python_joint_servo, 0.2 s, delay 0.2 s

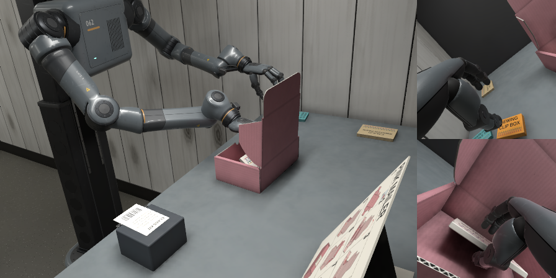R joints 35 11 -52 66 -23 -61 84, 688 -30 55, 35 -7 -94, 91 -21 35, 46, tips 17 11 123, 26 73 125, 6 73 125, -15 74 121. L joints 0 51 -22 109 9 -25 41, 610 284 144, 49 -11 -87, -85 19 -50, 62, tips 17 -8 123, 27 -86 125, 6 -86 124, -16 -86 121. Torso joints 692. Base. Camera 1032 -1053 627, -42 80 -43, 90 43 -8
right.servo_j([0.614, 0.195, -0.912, 1.155, -0.408, -1.058, 1.465])
right.gripper.move(0.046)
right.move_thumb(0.017, 0.011, 0.123)
right.move_index(0.026, 0.073, 0.125)
right.move_middle(0.006, 0.073, 0.125)
right.move_ring(-0.015, 0.074, 0.121)
left.servo_j([0.002, 0.898, -0.381, 1.908, 0.162, -0.434, 0.719])
left.gripper.move(0.062)
left.move_thumb(0.017, -0.008, 0.123)
left.move_index(0.027, -0.086, 0.125)
left.move_middle(0.006, -0.086, 0.124)
left.move_ring(-0.016, -0.086, 0.121)
torso.move(0.692)
base.move(0.000, 0.000, 0.000)

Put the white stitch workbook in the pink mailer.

right.servo_j([0.632, 0.167, -0.869, 1.133, -0.253, -1.083, 1.347])
right.gripper.move(0.069)
right.move_thumb(0.017, -0.003, 0.123)
right.move_index(0.027, 0.083, 0.125)
right.move_middle(0.006, 0.083, 0.125)
right.move_ring(-0.016, 0.083, 0.121)
left.move_thumb(0.017, -0.008, 0.124)
left.move_index(0.027, -0.086, 0.124)
left.move_middle(0.006, -0.086, 0.125)
